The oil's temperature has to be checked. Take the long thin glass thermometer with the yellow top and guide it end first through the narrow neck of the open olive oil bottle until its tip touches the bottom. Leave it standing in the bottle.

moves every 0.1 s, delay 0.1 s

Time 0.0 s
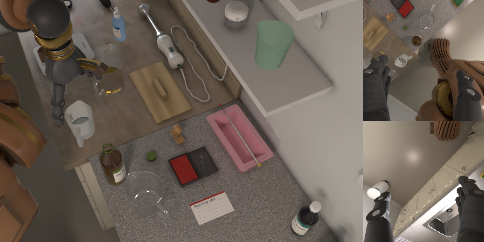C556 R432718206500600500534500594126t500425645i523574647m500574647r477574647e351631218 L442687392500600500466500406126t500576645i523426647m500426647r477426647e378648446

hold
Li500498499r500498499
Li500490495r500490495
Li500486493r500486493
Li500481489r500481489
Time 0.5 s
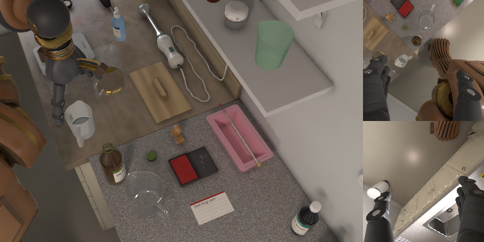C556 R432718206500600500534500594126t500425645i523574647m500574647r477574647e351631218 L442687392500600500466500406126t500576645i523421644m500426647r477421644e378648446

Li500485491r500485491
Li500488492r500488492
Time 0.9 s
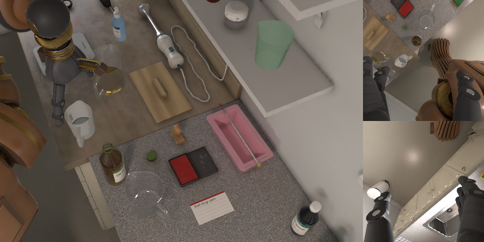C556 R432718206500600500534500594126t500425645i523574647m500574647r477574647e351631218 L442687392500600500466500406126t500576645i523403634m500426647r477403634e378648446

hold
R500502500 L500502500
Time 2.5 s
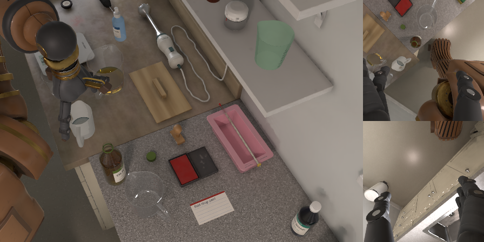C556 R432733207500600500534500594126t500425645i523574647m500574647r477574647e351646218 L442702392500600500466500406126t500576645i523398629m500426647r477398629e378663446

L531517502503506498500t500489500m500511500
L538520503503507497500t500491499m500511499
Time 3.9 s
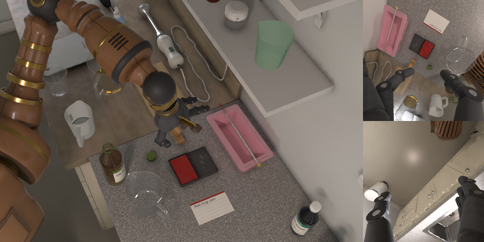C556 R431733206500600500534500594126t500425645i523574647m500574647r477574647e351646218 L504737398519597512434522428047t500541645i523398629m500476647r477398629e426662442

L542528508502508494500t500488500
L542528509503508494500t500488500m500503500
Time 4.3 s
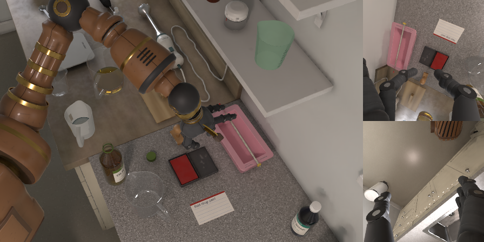C556 R432733207500600500534500594126t500425645i523574647m500574647r477574647e351646218 L522750402527595513427529438030t500528645i523398629m500481647r477398629e438665437

L541529510502509493500t500497500i500499500m500501500r500499500
L540530510502509493500t500495499i500499500m500507498r500499500
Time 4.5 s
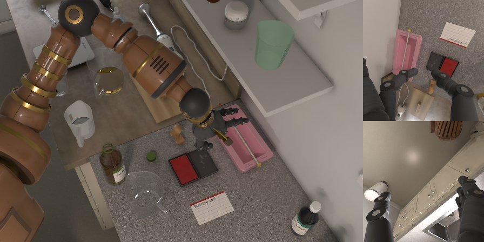C556 R432733206500600500534500594126t500425645i523574647m500574647r477574647e351646218 L532756404532594512425533443023t500524645i523398630m500483646r477398630e444666435

L537530510502509493500t500487496i500503503m500515493r500503503
L533529509502509493500t500499500i500501500m500498500r500501500
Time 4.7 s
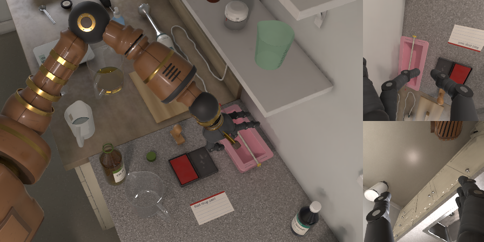C556 R431733206500600500534500594126t500425645i523574647m500574647r477574647e351646218 L541763406537592511422537449019t500522644i523397629m500486645r477397629e450669431

L527526508502508494500t500501501i500499499m500491503r500499499
L521523507501506495500
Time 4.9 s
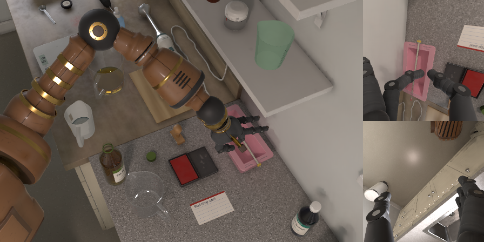C556 R432733206500600500534500594126t500425645i523574647m500574647r477574647e351646218 L549772409543590510421543456009t500517643i523402633m500491643r477402633e458674428

L515519505501505496500
L509515504501504497500t500501501
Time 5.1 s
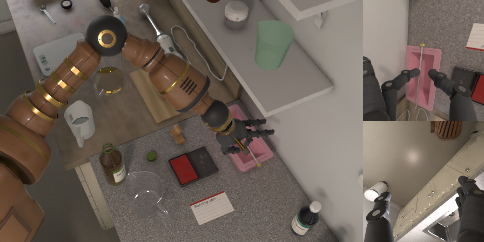C556 R432733206500600500534500594126t500425645i523574647m500574647r477574647e351646218 L553776410545589509420545459017t500519644i523400632m500484646r477400632e459675427

L505508503
L501502501
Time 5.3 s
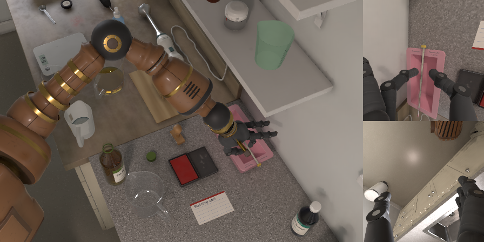C556 R432733206500600500534500594126t500425645i523574647m500574647r477574647e351646218 L555779411547588508420547462020t500520645i523399631m500482646r477399631e461677426

hold
hold
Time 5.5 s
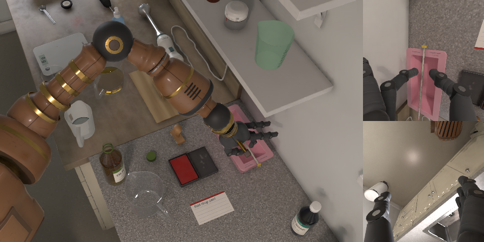C556 R432733206500600500534500594126t500425645i523574647m500574647r477574647e351646218 L556780411548588508420547463020t500520645i523399630m500482646r477399630e462678426

hold
hold
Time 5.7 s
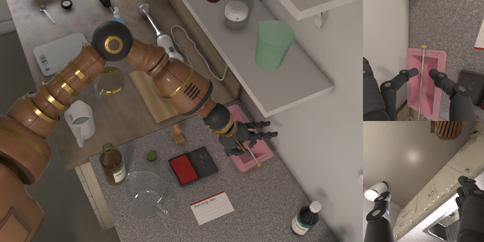C556 R431733206500600500534500594126t500425645i523574647m500574647r477574647e351646218 L555780411548588508420547463020t500520645i523399630m500482646r477399630e462678426

L505508503
L509517505
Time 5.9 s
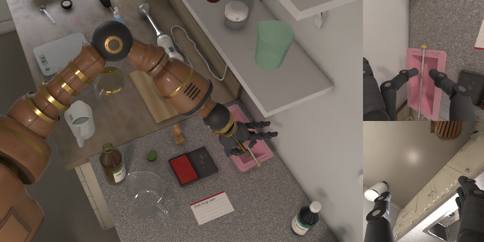C556 R431733206500600500534500594126t500425645i523574647m500574647r477574647e351646218 L556780411548587508420547462020t500520645i523399630m500482646r477399630e462678426

L511521506
L511521506
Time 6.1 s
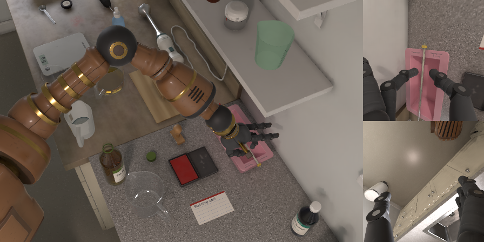C556 R431733206500600500534500594126t500425645i523574647m500574647r477574647e351646218 L559786413548588508420547462020t500520645i523399630m500482646r477399630e466681423

L509518505
L507515504
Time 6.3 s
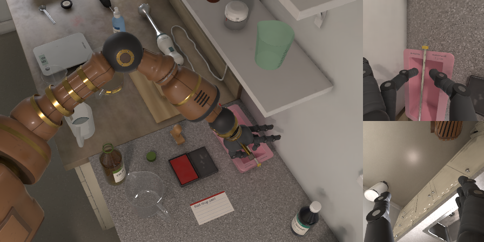C556 R432733206500600500534500594126t500425645i523574647m500574647r477574647e351646218 L561790414547588508420547462020t500520645i523399630m500482646r477399630e469684421

L505511502
L504507502
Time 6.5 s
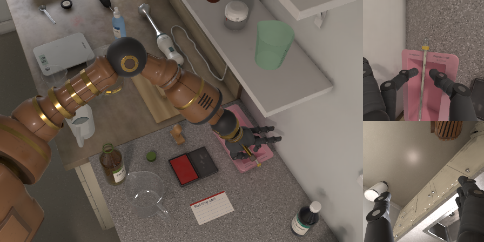C556 R432733206500600500534500594126t500425645i523574647m500574647r477574647e351646218 L562793414548588508420547462020t500520645i523399630m500482646r477399630e470685420

L502503501
hold
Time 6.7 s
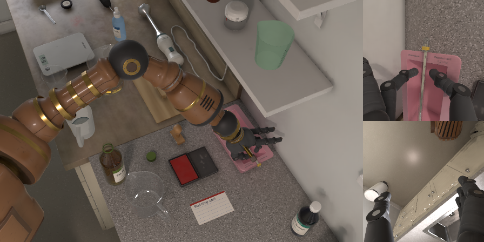C556 R431733206500600500534500594126t500425645i523574647m500574647r477574647e351646218 L563794415548588508420547463020t500520645i523399630m500482646r477399630e471686419

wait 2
L500500500
Lt500496500i500499499m500504500r500499499
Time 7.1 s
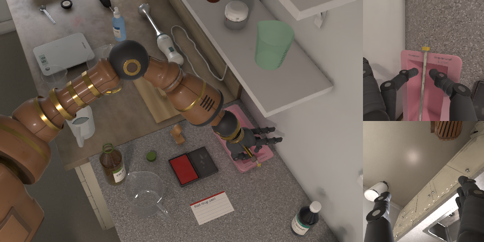C556 R431733206500600500534500594126t500425645i523574647m500574647r477574647e351646218 L563794415548588508420547463020t500520645i523399630m500482646r477399630e471686419

Lt500495500
Lt500495500m500505500
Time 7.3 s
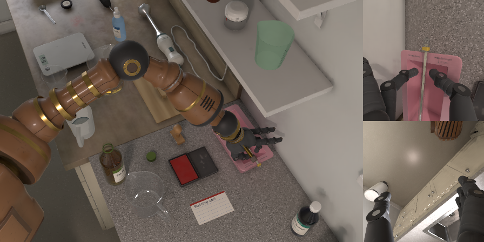C556 R431733206500600500534500594126t500425645i523574647m500574647r477574647e351646218 L563794415548587508420547463019t500520645i523399630m500483646r477399630e471687419

Lt500495500m500505500
Lt500495500i500498498m500505500r500498498
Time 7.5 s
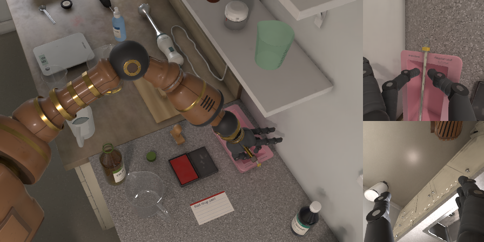C556 R432733206500600500534500594126t500425645i523574647m500574647r477574647e351646218 L563794415548588508420547463013t500516645i523399631m500486646r477399631e471687419

Lt500495500m500505500
Lt500499499m500502499
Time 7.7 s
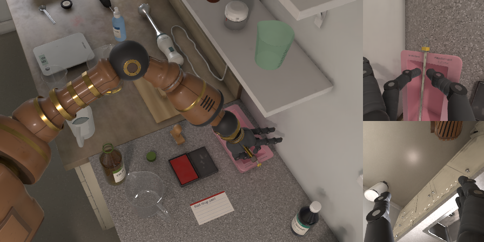C556 R431733206500600500534500594126t500425645i523574647m500574647r477574647e351646218 L563794415548587508420547463009t500514645i523399631m500488647r477399631e471687419

Li500499499r500499499
Li500500499r500500499
